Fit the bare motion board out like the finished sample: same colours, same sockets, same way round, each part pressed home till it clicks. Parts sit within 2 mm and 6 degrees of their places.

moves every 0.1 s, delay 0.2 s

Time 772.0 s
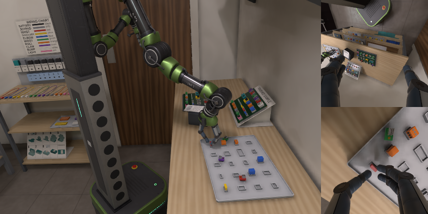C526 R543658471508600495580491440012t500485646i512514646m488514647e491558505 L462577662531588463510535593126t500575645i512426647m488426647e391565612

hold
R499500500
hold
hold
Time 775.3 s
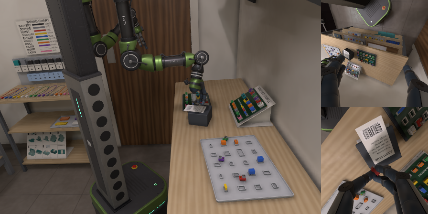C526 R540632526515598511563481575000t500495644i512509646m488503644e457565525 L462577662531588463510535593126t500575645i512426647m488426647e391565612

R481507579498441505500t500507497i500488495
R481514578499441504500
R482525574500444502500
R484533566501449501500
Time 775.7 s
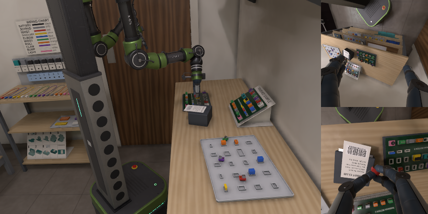C526 R539633555497599512500488599000t500495644i512509646m488503644e463565527 L462577662531588463510535593126t500575645i512426647m488426647e391565612

R488539551501460501500
R492539536501472501500
R495534520501485500500
R497526509502493500500
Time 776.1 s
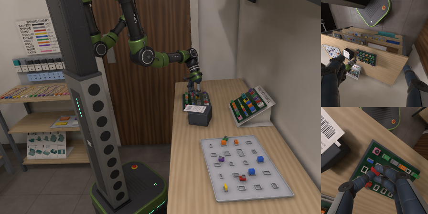C526 R538643578488599507442488581000t500494644i512508646m488503644e470564534 L462577662531588463510535593126t500575645i512426647m488426647e391565612

R499515502
hold
hold
hold
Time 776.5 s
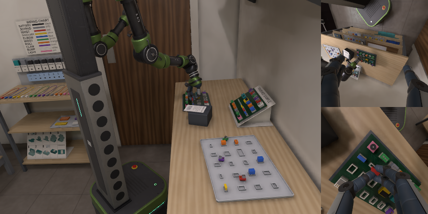C526 R537653584487599506432486572000t500494644i512508646m488503644e474563538 L462577662531588463510535593126t500575645i512426647m488426647e391565612

hold
hold
Ri500487494
R500500499
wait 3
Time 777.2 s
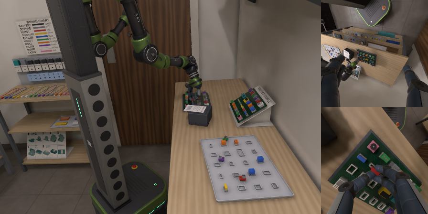C526 R537654584487599507432486572000t500494644i512508646m488503644e474563538 L462577662531588463510535593126t500575645i512426647m488426647e391565612

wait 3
R500502498
R500505497501499500500
R500506497
R500506498
R500506499
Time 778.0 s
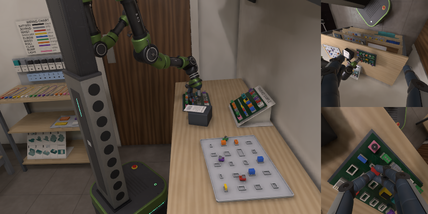C526 R538655583487599507431486571000t500494644i512508646m488503644e474563538 L462577662531588463510535593126t500575645i512426647m488426647e391565612

R500506499
R499506499
R499507499
hold
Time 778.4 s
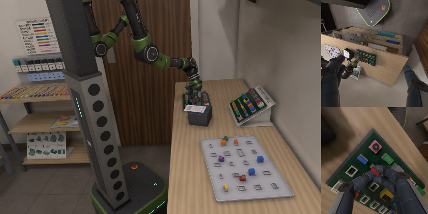C526 R538657583487599507431486571000t500495644i512508646m488503644e475563539 L462577662531588463510535593126t500575645i512426647m488426647e391565612

hold
R499503499t500505498i500487494
R499501499
R499500499
hold
